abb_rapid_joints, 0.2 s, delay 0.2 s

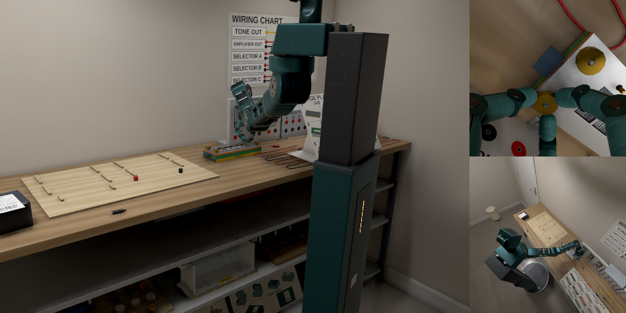R joints 39 56 60 -32 -91 -132, 507 -414 58, 0 1 -100, 8 100 1, 22, tips 0 -21 151, 15 9 150, -17 10 150. Torso joints 595. Base. Camera -476 1026 503, 57 -77 -29, -80 -60 2
MoveAbsJ [38.5,56.0,59.6,-32.0,-90.7,-131.6], vmax, fine, tool0;
g_MoveTo 22.4;
Set_thumb [0.0,-21.1,150.6];
Set_index [15.1,8.7,150.1];
Set_middle [-17.3,10.0,150.5];
Set_torso [595.3];
Set_base [0.0,0.0,0.0];

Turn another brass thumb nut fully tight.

MoveAbsJ [42.5,50.8,70.7,-9.1,-82.7,-167.6], vmax, fine, tool0;
g_MoveTo 28.9;
Set_thumb [0.0,-25.2,152.7];
Set_index [19.5,11.0,152.2];
Set_middle [-18.2,10.4,152.4];
Set_base [0.1,0.0,0.0];
